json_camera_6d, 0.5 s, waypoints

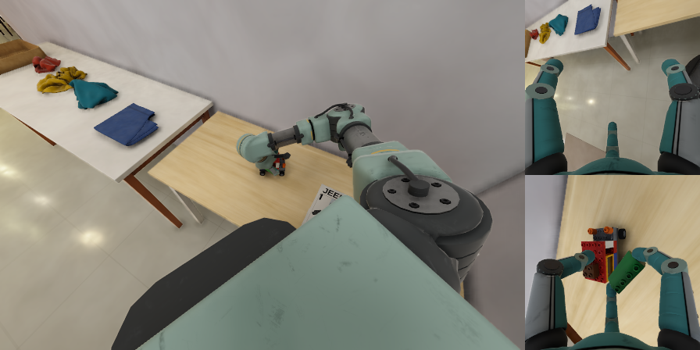R 39 -53 788, 31 14 94, -51 86 4, 64, tips 0 -38 147, 37 19 147, -37 19 147. L -565 210 170, -9 -23 97, 99 6 11, 142, tips 0 82 147, 71 -41 147, -71 -41 147. Base. Head -35 55. Camera 757, 0 -58 -82
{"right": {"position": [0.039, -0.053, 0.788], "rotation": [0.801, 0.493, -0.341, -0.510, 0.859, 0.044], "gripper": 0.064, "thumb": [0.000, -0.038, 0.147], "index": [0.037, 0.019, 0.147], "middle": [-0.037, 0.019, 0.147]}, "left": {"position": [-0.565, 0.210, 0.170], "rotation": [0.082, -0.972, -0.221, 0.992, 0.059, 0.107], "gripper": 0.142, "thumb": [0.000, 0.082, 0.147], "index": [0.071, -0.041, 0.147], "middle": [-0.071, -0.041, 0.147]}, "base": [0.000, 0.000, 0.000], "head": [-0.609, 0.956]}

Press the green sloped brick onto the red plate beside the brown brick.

{"right": {"position": [0.060, -0.094, 0.788], "rotation": [0.494, 0.713, -0.498, -0.738, 0.647, 0.194], "gripper": 0.049, "thumb": [0.000, -0.037, 0.146], "index": [0.008, 0.015, 0.139], "middle": [-0.008, 0.015, 0.139]}, "left": {"position": [-0.565, 0.210, 0.170], "rotation": [0.082, -0.972, -0.221, 0.992, 0.060, 0.107], "gripper": 0.142, "thumb": [0.000, 0.082, 0.147], "index": [0.071, -0.041, 0.147], "middle": [-0.071, -0.041, 0.147]}, "base": [0.000, 0.000, 0.000], "head": [-0.609, 0.956]}
